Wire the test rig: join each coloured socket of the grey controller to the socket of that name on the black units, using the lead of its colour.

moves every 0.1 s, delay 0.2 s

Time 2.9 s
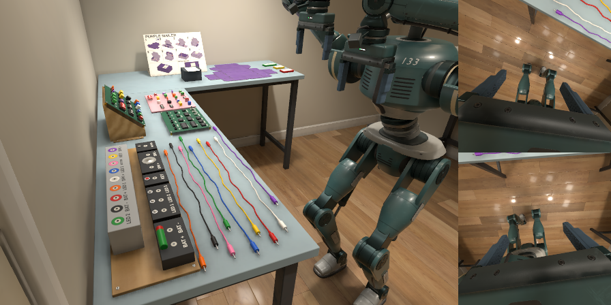C528 R570548506499600500450500586110e566507579 L584559436499600500450500586110e646518396

hold
R500498500 L500498500
R500493500e500493500 L500493500e500493500
R500486500e500485500 L500486500e500485500
R500480500e500480500 L500480500e500480500
R500476500e500479499 L500476500e500479501
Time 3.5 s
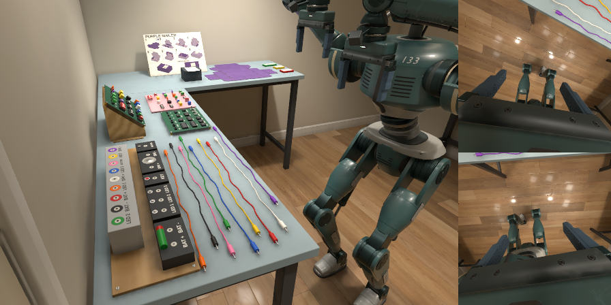C528 R570546506500600500450500586110e566506579 L584557436499600500450500586110e646517396

R500474500e501478499 L500474500e500478501
R500477500e500479500 L500477500e500479500
R500480500e500479500 L500480500e500479500
R500481500e500480500 L500481500e500480500
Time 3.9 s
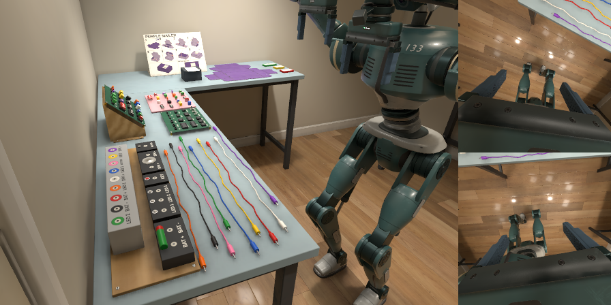C528 R570535506499600500450500586110e567497579 L584546436499600500450500586110e646508396

R500480500e500480500 L500480500e500480500
R500480500e500480500 L500480500e500480500
R500481500e500480500 L500481500e500480500
R500481500e500480500 L500481500e500480500
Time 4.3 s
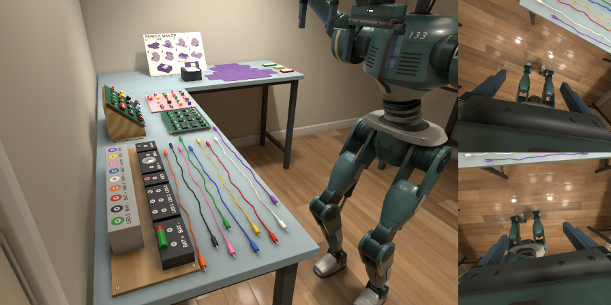C528 R570527506499600500450500586110e567488579 L584538436499600500450500586110e646499396

R500480500e500480500 L500480500e500480500
R500480500e500480500 L500480500e500480500
R500482500e500480500 L500482500e500481499
R500486500e499481501 L500486500e500482498
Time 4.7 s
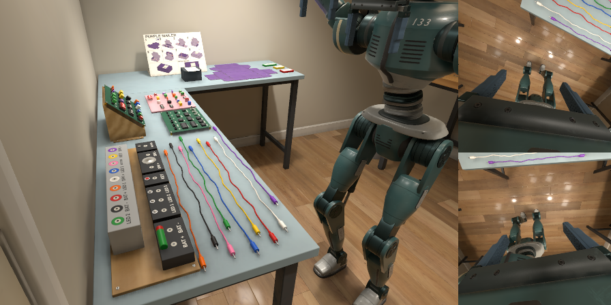C528 R570518506499600500450500586110e567479579 L584528436499600500450500586110e646490396

R500493500e499489501 L500493500e500489498
hold
hold
hold
